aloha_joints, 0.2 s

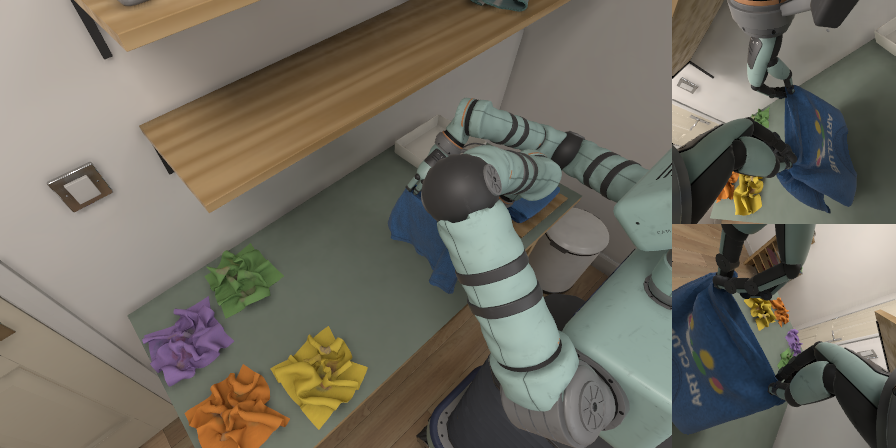R joints 75 37 -36 96 108 -93 -8, 533 -12 1035, 31 5 -95, -7 100 3, 0, tips 17 36 104, 17 49 106, 4 48 103. L joints 143 31 -104 115 127 -93 162, 395 -11 1036, -5 -2 -100, -87 -50 5, 0, tips 10 -43 102, 18 -43 104, 4 -55 104. Torso joints 216. Base. Camera 127 509 1720, 52 -35 -78, -63 -78 -7
[2.487, 0.541, -1.816, 2.004, 2.219, -1.619, 2.825, 0.00, 0.010, -0.043, 0.102, 0.018, -0.043, 0.104, 0.004, -0.055, 0.104, 1.315, 0.639, -0.631, 1.673, 1.888, -1.615, -0.135, 0.00, 0.017, 0.036, 0.104, 0.017, 0.049, 0.106, 0.004, 0.048, 0.103, 0.216, 0.000, 0.000, 0.000]

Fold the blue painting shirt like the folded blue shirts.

[2.452, 0.633, -1.818, 2.060, 2.174, -1.604, 2.761, 0.00, 0.017, -0.071, 0.083, 0.016, -0.025, 0.093, 0.004, -0.045, 0.101, 1.332, 0.587, -0.647, 1.650, 1.817, -1.577, -0.118, 0.00, 0.018, 0.067, 0.085, 0.016, 0.023, 0.093, 0.004, 0.040, 0.099, 0.216, 0.000, 0.000, 0.000]
